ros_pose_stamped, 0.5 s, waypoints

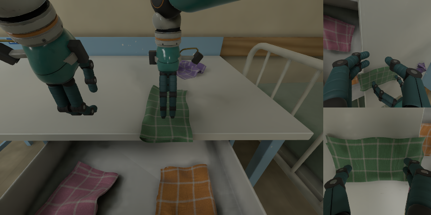R 564 -17 840, 2 -2 -100, -100 2 -2, 121, tips 0 -69 146, 12 68 147, -12 69 147. L 470 156 898, 43 0 -90, 90 0 43, 35, tips 0 27 146, 12 -25 146, -12 -25 147. Base. Head 0 34. Camera 197 0 1057, 83 0 -56, 0 -100 0
right_pose: {position: {x: 0.5644, y: -0.0174, z: 0.8397}, orientation: {x: 0.699, y: -0.715, z: 0.012, w: 0.001}}
right_gripper: {position: 0.1206}
right_thumb: {thumb_x: 0.0000, thumb_y: -0.0689, thumb_z: 0.1464}
right_index: {index_x: 0.0115, index_y: 0.0682, index_z: 0.1473}
right_middle: {middle_x: -0.0115, middle_y: 0.0694, middle_z: 0.1474}
left_pose: {position: {x: 0.4705, y: 0.1557, z: 0.8984}, orientation: {x: 0.689, y: 0.690, z: 0.157, w: 0.158}}
left_gripper: {position: 0.0350}
left_thumb: {thumb_x: 0.0000, thumb_y: 0.0268, thumb_z: 0.1455}
left_index: {index_x: 0.0115, index_y: -0.0253, index_z: 0.1463}
left_middle: {middle_x: -0.0115, middle_y: -0.0253, middle_z: 0.1466}
base: {forward: 0.0000, left: 0.0000, turn_left: 0.000}
head: {pan: 0.000, tilt: 0.599}

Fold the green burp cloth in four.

right_pose: {position: {x: 0.5441, y: -0.0346, z: 0.8549}, orientation: {x: 0.698, y: -0.714, z: 0.035, w: -0.044}}
right_gripper: {position: 0.1073}
right_thumb: {thumb_x: 0.0000, thumb_y: -0.0623, thumb_z: 0.1454}
right_index: {index_x: 0.0115, index_y: 0.0590, index_z: 0.1465}
right_middle: {middle_x: -0.0115, middle_y: 0.0597, middle_z: 0.1466}
left_pose: {position: {x: 0.4703, y: 0.1557, z: 0.8973}, orientation: {x: 0.689, y: 0.690, z: 0.157, w: 0.157}}
left_gripper: {position: 0.0342}
left_thumb: {thumb_x: 0.0000, thumb_y: 0.0265, thumb_z: 0.1454}
left_index: {index_x: 0.0115, index_y: -0.0246, index_z: 0.1462}
left_middle: {middle_x: -0.0115, middle_y: -0.0254, middle_z: 0.1465}
